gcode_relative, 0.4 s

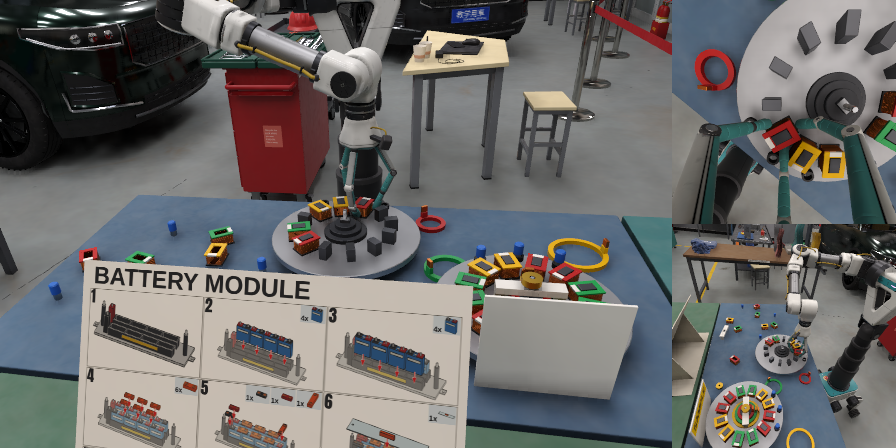R 462 -4 48, 0 0 -100, 10 -100 0, 42, tips 0 -28 199, 23 13 199, -24 14 199. Base. Camera 1459 -25 573, -87 -3 -49, -1 100 -4

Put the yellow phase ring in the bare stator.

G91 G1 X0.2 Y0.0 Z4.1 A0.0 B0.0 C0.0 S48.1
M100 (thumb) 0.0 -1.1 0.0
M100 (index) 1.6 0.8 0.0
M100 (middle) -1.1 1.4 0.0
